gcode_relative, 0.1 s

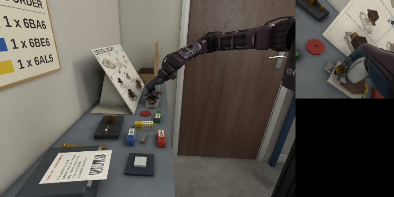R 546 -218 34, 0 0 -100, 100 -1 0, 10, tips 12 23 104, 13 54 105, 5 37 61, -8 34 54, -18 33 49. Base. Camera 511 456 310, 7 -93 -37, -100 -8 0

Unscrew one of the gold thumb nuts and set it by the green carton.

G91 G1 X0.1 Y0.2 Z1.2 A0.0 B0.0 C0.0 S0.0
M100 (middle) 0.0 0.1 -1.7
